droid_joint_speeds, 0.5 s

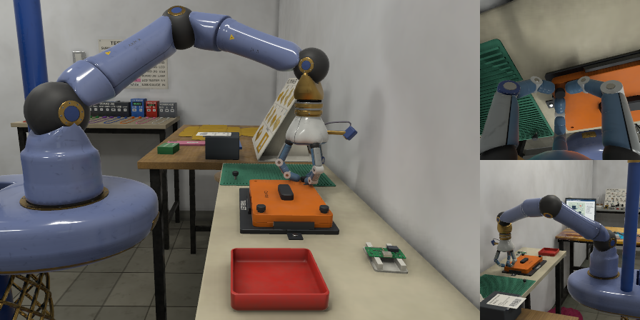R joints -51 55 -68 93 54 71 107, 553 79 830, 0 0 -100, -71 -71 0, 19, tips 0 -18 132, 16 9 132, -15 9 132. Torso joints 427. Base. Camera 398 -673 1047, 1 98 -22, 100 -1 1

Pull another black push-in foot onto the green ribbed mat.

[0.00, 0.00, 0.00, 0.00, 0.00, 0.00, 0.00, 1.00, 0.000, 0.025, -0.012, -0.029, -0.016, -0.017, 0.030, -0.016, -0.017, 0.000, 0.000, 0.000, 0.000]
